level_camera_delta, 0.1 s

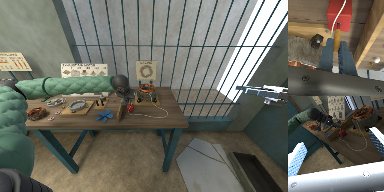R 421 190 354, -87 7 49, 49 29 82, 110. L -100 394 564, 10 87 49, -98 0 20, 10. Camera 493, 0 54 84, 100 -1 0

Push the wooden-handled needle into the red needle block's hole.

R500500500500500500500 L500505500500500500490
